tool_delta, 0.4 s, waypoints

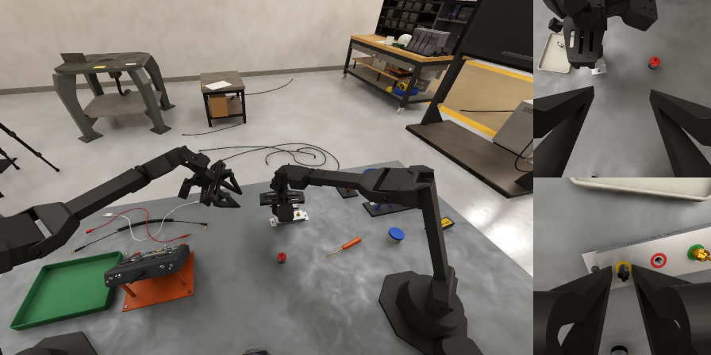R 53 636 514, 1 100 1, 100 -1 6, 18. L -88 476 446, 61 79 0, -1 2 -100, 50. Camera 676, 0 66 75, 100 0 0

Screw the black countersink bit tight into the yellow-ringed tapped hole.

R501501500500500432500 L500500501499499499500
